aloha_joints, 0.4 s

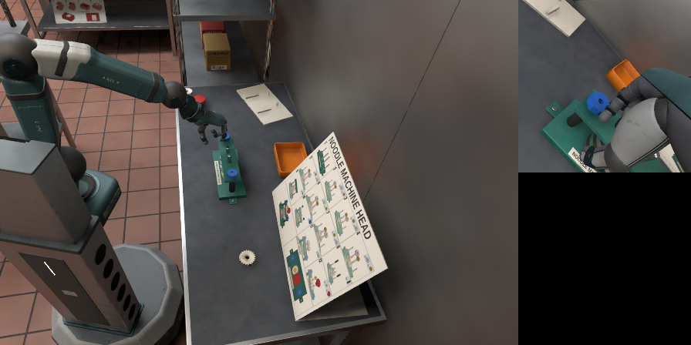R joints 62 -4 125 21 0, 287 -389 109, 0 0 -100, 48 -88 1, 23, tips 15 19 124, 15 72 125, 6 43 74. Torso joints 505. Base. Camera -543 -612 883, 68 5 -73, 15 -99 7
[1.076, -0.071, 2.190, 0.372, -0.001, 0.24, 0.015, 0.019, 0.124, 0.015, 0.072, 0.125, 0.006, 0.043, 0.074, 0.505, 0.000, 0.000, 0.000]

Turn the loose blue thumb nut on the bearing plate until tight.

[1.031, -0.069, 2.186, 0.373, -0.001, 0.26, 0.015, 0.019, 0.124, 0.016, 0.075, 0.125, 0.007, 0.044, 0.074, 0.505, 0.000, 0.000, 0.000]
